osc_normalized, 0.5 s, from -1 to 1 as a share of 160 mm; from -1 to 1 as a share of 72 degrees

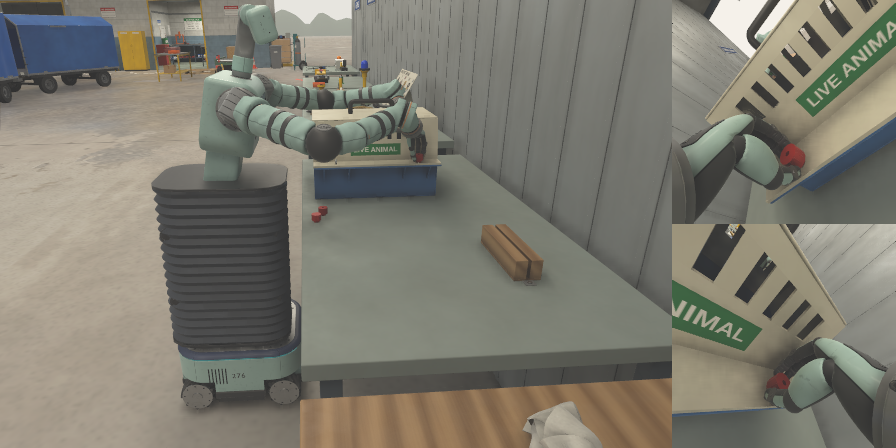R 622 -151 146, 14 19 -97, 59 77 24, 19, tips 14 22 104, 19 52 105, 4 55 106. L 631 184 145, 3 -24 -97, -14 96 -25, 19, tips 11 -23 104, 18 -57 105, 3 -52 105. Base. Camera 284 -1614 507, 5 93 -37, 100 -6 -2

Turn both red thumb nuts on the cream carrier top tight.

[0.001, 0.010, 0.003, -0.004, -0.005, -0.233, 0.90, 0.000, 0.000, 0.000, 0.001, 0.009, 0.004, -0.002, -0.008, -0.007, -0.006, -0.006, 0.001, 0.001, -0.004, 0.123, 0.90, 0.010, 0.001, -0.001, 0.000, 0.000, 0.000, 0.000, 0.000, 0.000, 0.000, 0.000, 0.000]
